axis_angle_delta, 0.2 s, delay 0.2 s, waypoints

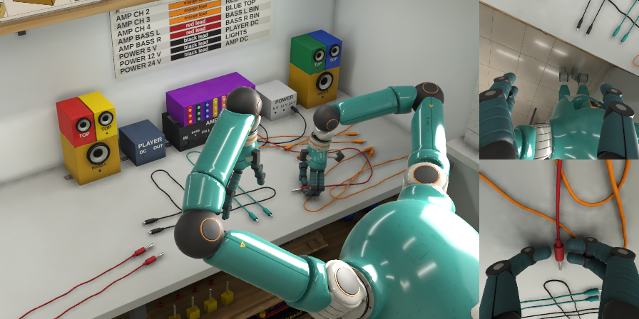R 440 -243 2, 10 15 -98, -79 62 1, 20, tips 0 -19 130, 12 18 130, -12 18 130. L 372 167 258, 0 0 -100, 0 -100 0, 126, tips 0 75 145, 12 -74 147, -12 -74 147. Base. Camera -384 1224 1231, 49 -67 -56, -80 -59 2

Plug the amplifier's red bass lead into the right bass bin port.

right position: -0.5 -0.7 -0.1; rotation: 0.51 -0.61 0.61 0.4; gripper: 2.1; thumb: 0.0 0.0 0.0; index: 0.0 0.1 0.1; middle: 0.0 0.0 0.0
left position: 0.0 -0.1 0.0
base: 0.1 0.0 0.0
